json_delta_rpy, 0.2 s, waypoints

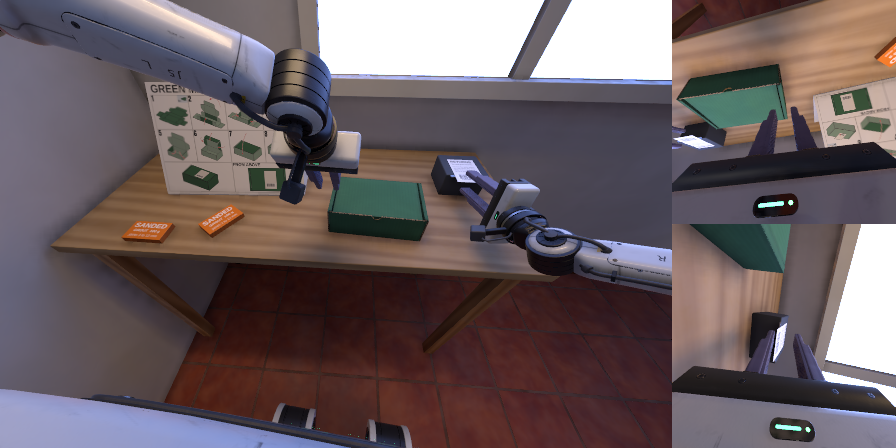R 660 -262 897, 97 17 -20, 20 2 98, 36. L 537 84 953, 56 0 -83, 0 100 0, 26. Base. Head 8 47. Camera 149 11 1245, 68 10 -73, 14 -99 0

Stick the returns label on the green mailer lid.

{"right": {"position": {"x": 0.3, "y": -22.6, "z": -10.5}, "rotation": {"roll": -1.0, "pitch": 0.3, "yaw": -4.6}}, "left": {"position": {"x": 0.0, "y": 0.2, "z": 0.0}}, "base": {"forward": 0.2, "left": 0.0, "turn_left": 0.0}}
